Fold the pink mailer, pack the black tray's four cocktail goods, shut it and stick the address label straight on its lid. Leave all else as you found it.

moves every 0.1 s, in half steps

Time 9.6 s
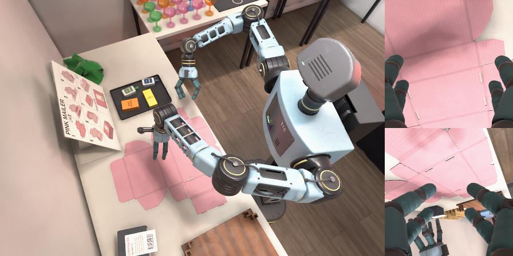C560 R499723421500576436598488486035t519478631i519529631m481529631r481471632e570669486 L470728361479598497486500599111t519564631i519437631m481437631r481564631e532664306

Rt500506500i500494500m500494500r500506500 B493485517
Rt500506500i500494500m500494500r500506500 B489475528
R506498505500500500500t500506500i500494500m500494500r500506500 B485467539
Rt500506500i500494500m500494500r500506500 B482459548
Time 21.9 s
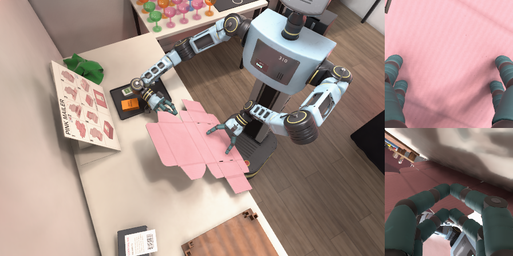C560 R482746407579530446533553578000t519495630i519508631m481507630r481494630e496714485 L538758380435562457430471565112t519564631i519436631m481435631r481565631e596672352

R554506397482500476500
R554502397 Lr500500501
R549494417 L496506498502500501500r500500501
R540484450497500503500 L493508497504498495500
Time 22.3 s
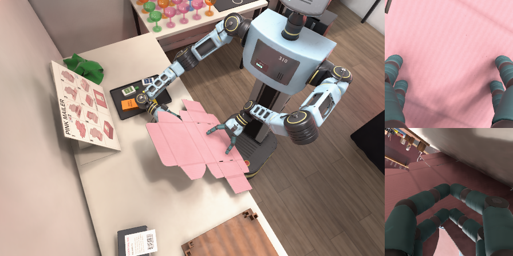C560 R489747393581518445538556574000t519495630i519508630m481507630r481494630e499717472 L538758380435563457429471565112t519564631i519436631m481435631r481565631e596672352

R525482479495500511500 L490510498505496489500r500499500
R509488491491498520500 L487510499506494483500
R498496490489496528500 L487512499502494481500
R495502487487494534500r500503499 L487512499499494482500r500498500
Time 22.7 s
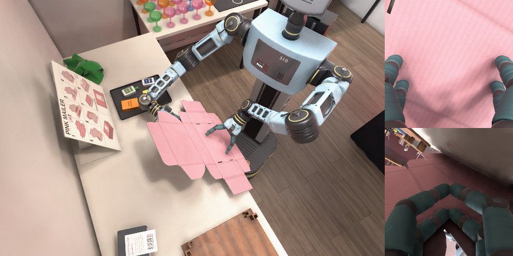C560 R493745388580522445532561572000t519495630i519508630m481507630r481494630e499717473 L537758380441569457426476563112t519564631i519436631m481437631r481566630e596671352

R499504484486492540500 L487512499494492484500r500497501
R504504482486490544500 L488514501492492483500r500496501
R511504481489488548500 L490514502488492483500r500495502
R516504479493488549500 L490516502486492483500
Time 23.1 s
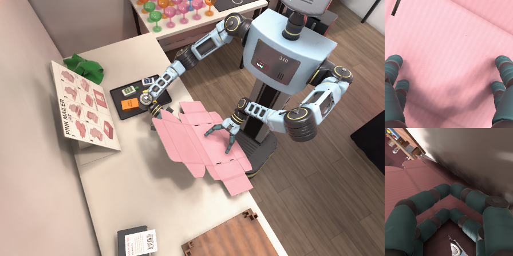C560 R493746385577536447514571569000t519495630i519508630m481507630r481494630e498716474 L537759380448572455423482561112t519564631i519436631m481437632r481566629e594670354

R519506478494490552500r500502499 L492516503483492484500m500506502r500495503
R524510476494494552500 L493516506482494485500r500494503
R528512478495496550500 L495516506482494485500
R533514480494496548500m500497499 L496518505482496485500
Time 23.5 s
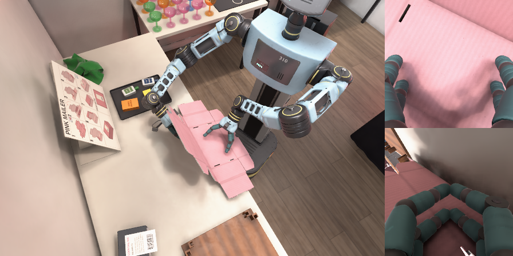C560 R496748381566555448491574567000t519495630i519508630m481508630r481495630e497715476 L536759380453572449420491560112t519564631i519436631m481436631r481565631e590671358

R540510481495496544500 L498518505481496489500
R547504484496496542500 L499516506478498495500m500507502r500495502
R555498486499496541500 L504516506476498504500
R560494488501494540500 L506514507474498510500r500495502
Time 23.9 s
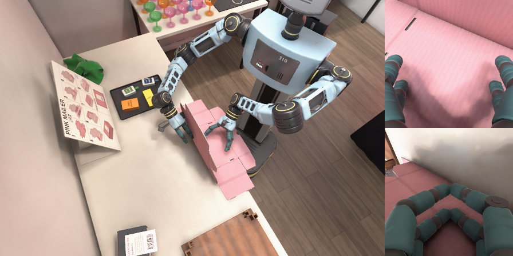C560 R502749379552568449472571565000t519495630i519508630m481508630r481495629e497715480 L535759381456567441420500560112t519564631i519436631m481435631r481564631e586672362

R561496492503496537500 L507514508474498514500
R558500498504498530500i500496499 L507514508473498516500e478548534
Le489546519
R512500499501500503500 L504512502495498502500
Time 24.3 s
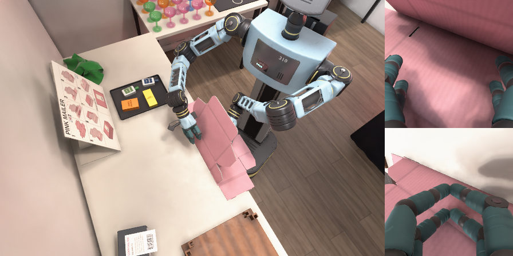C560 R510749378540577451458563565000t519495630i519508630m481508630r481494630e496714481 L536759382450554432419500559112t519564631i519436631m481436631r481564631e583677367

R480500500500500487500 L500512496511498490500
R453502503498502471500m500496499 L497512492528498478500
R437510509498504457500 L494512489540498470500
R427520515499506445500 L493514486547500464500
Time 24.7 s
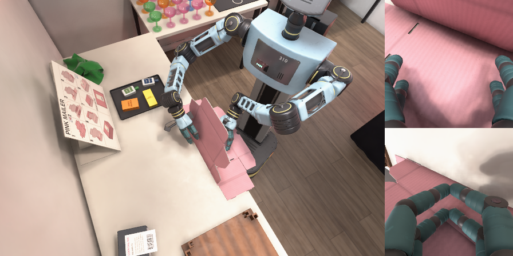C560 R505749378549572450467568565000t519495630i519508630m481507630r481494630e496714480 L536759381455565438419500559112t519564631i519436631m481436631r481565631e587676362

R423528511503506440500 L493514486550500463500r500494503
R420532497507502442500 L493516486549500465500r500493503
R431528486510498450500 L494516489542500471500
R456518485506498468500 L495514491527500479500
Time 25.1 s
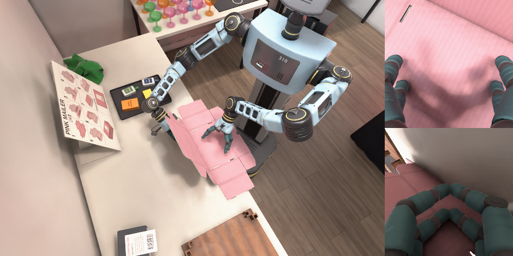C560 R493754379568554451491573567000t519495630i519508630m481507630r481494630e498714469 L535760380470586459419500559112t519564631i519436631m481436631r481565631e594672354

L500514496
L501512498m500506502r500493502
Lr500492502
R502500501502500501500
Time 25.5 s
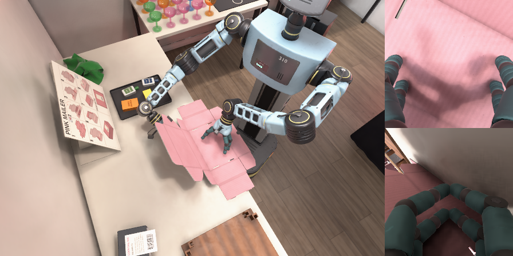C560 R490755378572550452496573568000t519495630i519508630m481507630r481494630e498712462 L534760379474590465419500559112t519564631i519436631m481436631r481565631e596672353

R499500502 Lt500496500i500503500m500508501r500492501
R487498529 L503512499t500495500i500505500m500507500r500493500
R466494564 Lt500495500m500506501r500494501
R451492598 Lt500495500i500504500m500508501r500492501
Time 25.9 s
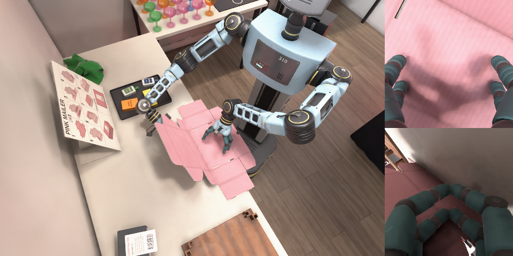C560 R487754383572550452496573569000t519495630i519508630m481507630r481494630e497712465 L534761379474590465419500559102t519559631i519440631m481436629r481565629e595672353

R441488614 Lt500495500i500504500m500509502r500491502
R442486618 Lt500495500i500504500r500490502
R443482619 L504508500t500496500i500504500m500510502
R452472614 L513490495500498500500t500496500i500504500r500489502
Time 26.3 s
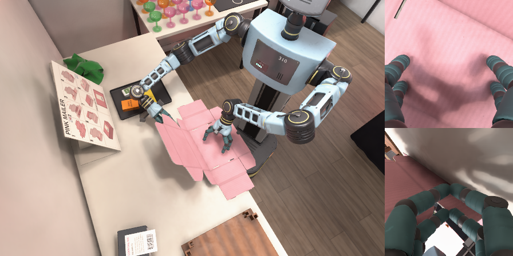C560 R478752402572550452496573569000t519495630i519508630m481507630r481494630e494711478 L534761379474590465419500559091t519553631i519445632m481436629r481564629e595672353

R461460610 L525466489505494498500t500495500i500504499
R479448600 L555448477527476493500t500495500i500504500m500510502r500489502
R497440593 L586440467555452486500t500495500i500504500m500507501r500492501
R526444578e507484591 L612442457577432480500t500495500i500505500m500506500r500493500
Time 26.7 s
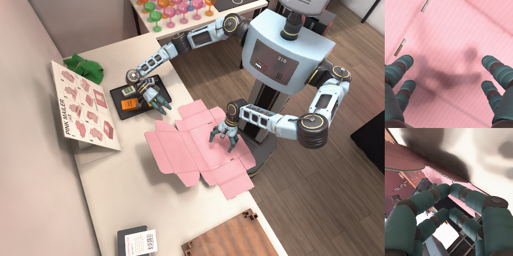C560 R473746416572550451496573569000t519495630i519508630m481507630r481494630e492708492 L541755377481594473414497550082t519548631i519449631m481446631r481553631e604669347

R547450561 L623446453591422478500t500495500m500505500r500494500
R549466538 L627454452600418479500t500495500i500504500m500505500r500494500
R533480519 L628462460601416485500t500495500i500505500m500505500r500494500e701534469
L623482472602414498500t500495500i500505500m500505500r500494500e712544493
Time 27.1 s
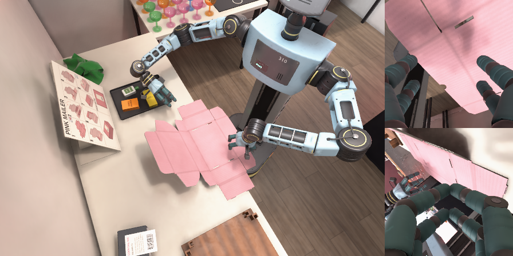C560 R480739424572550452495572569000t519495630i519508630m481507630r481494630e494705504 L563747370493597524400493500070t519541631i519455631m481453631r481545631e633672336

L617502490598412516500t500495500i500505500m500505500r500494500
L610522504591410531500t500495500i500505500m500505500r500494500
L607536516587406542500t500495500i500505500m500505500r500494500
L605542521583406544500t500495500i500505500m500505500r500494500
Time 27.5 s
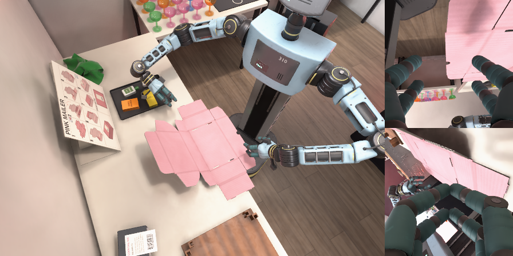C560 R480739424572550452495573569000t519495630i519508630m481507630r481494630e494705505 L579750372458571557414491449058t519535631i519460631m481458631r481539631e668680342

L599544523579406545500t500495500i500505500m500505500r500495500
L597546522577406544500t500495500i500505500m500505500r500495500
L596550522575406543500t500495500i500505500m500505500r500495500
L578544512558422533500t500495500i500505500m500505500r500495500
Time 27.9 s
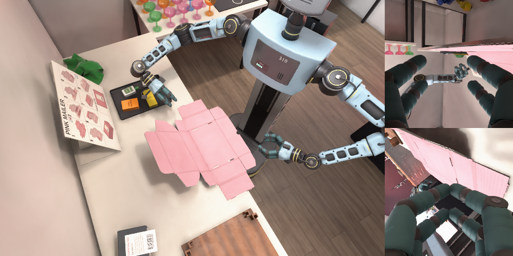C560 R480739424572550452495573569000t519495630i519508630m481507630r481494630e494705504 L593756376419530549450506414047t519529631i519466631m481464631r481533631e687681355

Ri500497498 L550530501535446520500t500495500i500505500m500505500r500495500
Lt500495500i500505500m500505500r500495500
Lt500495500i500505500m500505500r500495500
Ri500497499 Lt500495500i500505500m500505500r500495500
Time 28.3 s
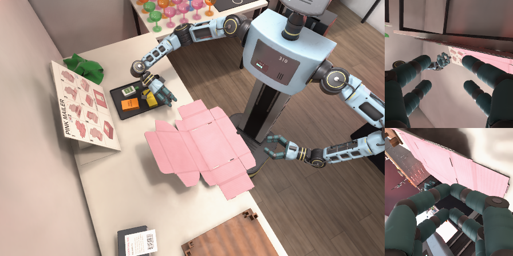C560 R480739424572550452495572569000t519495630i519508630m481507630r481494630e494705504 L597758375409521537465512407035t519523631i519471631m481469631r481528631e688682356

Lt500495500i500505500m500505500r500495500
Lt500495500i500506500m500505500r500495500
Lt500495500i500506500m500505500r500495500
Lt500495500i500506500m500505500r500495500
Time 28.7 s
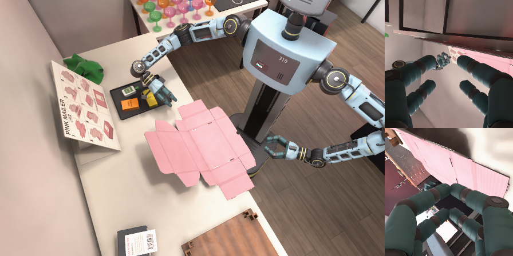C560 R480739424572550452495572569000t519495630i519508630m481507630r481494630e494705504 L597758376409521537465512407023t519516631i519477631m481475631r481522631e688682356

R503500503 Lt500495500i500506500m500505500r500495500
Lt500495500i500506500m500505500r500496500
R503498503 Lt500495500i500506500m500505500r500496500
Ri500496499 Lt500494500i500506500m500505500r500496500
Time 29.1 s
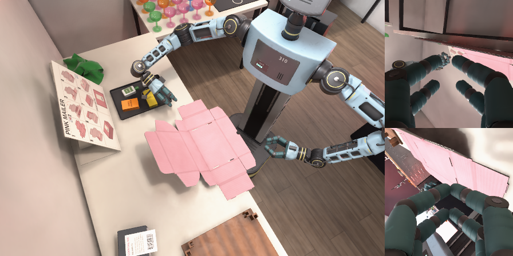C560 R480739424572550452495572569000t519495630i519508630m481507630r481494630e494705505 L597758376409521537465512407010t519510631i519484631m481480631r481517631e688682356

Rr500504499 Lt500494500i500506500m500505500r500496500
Lt500495500i500506500m500505500r500496500
Li500506500m500505500r500496500
Li500506500m500505500r500496500 B500501498
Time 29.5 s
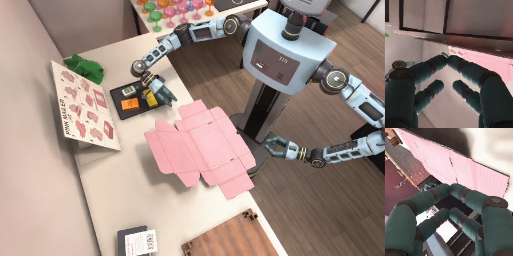C560 R480739424572550452495572569000t519495630i519508631m481507631r481494630e494705505 L597758376409521537465512407000t519505631i519490632m481486631r481512631e688682356

Rr500503499 Li500506500m500505500r500496500 B497505489
Rm500496498 L502500501m500505500r500496500 B494513472
Lm500505500r500496500 B490521454
Lm500505500r500496500 B488528441
